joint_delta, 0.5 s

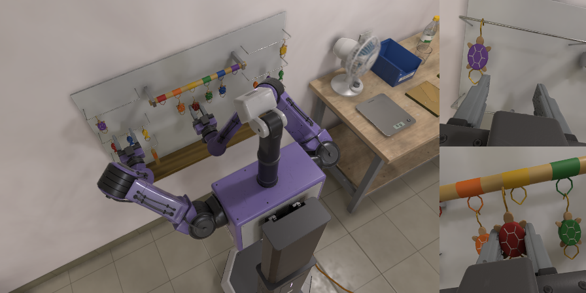R joints 128 -12 41 105 -14 117 -74, 576 29 415, 97 -2 26, -2 -100 -1, 32. L joints 152 34 -10 125 -60 94 -39, 580 358 429, 97 -2 26, -2 -100 0, 60. Torso joints 786. Base. Camera -372 308 1445, 55 -21 -81, -47 -88 -9

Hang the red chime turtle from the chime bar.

R419474560404459516405495 L531519415446444458597500
